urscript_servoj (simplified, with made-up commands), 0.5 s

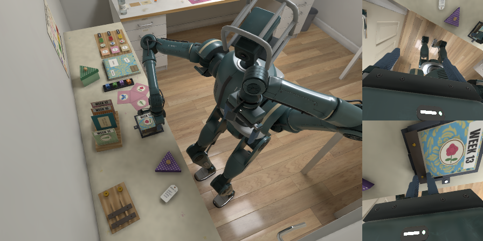R joints 90 55 -121 120 -107 63 80, 359 -230 36, 1 1 -100, -19 -98 -1, 21. L joints -6 135 51 112 -33 100 -129, 279 215 481, 0 0 -100, 0 -100 0, 110. Torso joints 416. Base. Camera 704 493 1114, -35 -50 -79, -84 55 2
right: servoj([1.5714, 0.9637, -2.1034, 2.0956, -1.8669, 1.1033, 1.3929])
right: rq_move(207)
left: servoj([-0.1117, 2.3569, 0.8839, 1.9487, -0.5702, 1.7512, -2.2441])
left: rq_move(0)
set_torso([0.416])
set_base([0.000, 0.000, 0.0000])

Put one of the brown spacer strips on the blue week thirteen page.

right: servoj([1.5509, 0.9552, -2.1093, 2.0872, -1.8978, 1.0922, 1.4144])
right: rq_move(255)
set_base([0.000, 0.000, 0.0003])
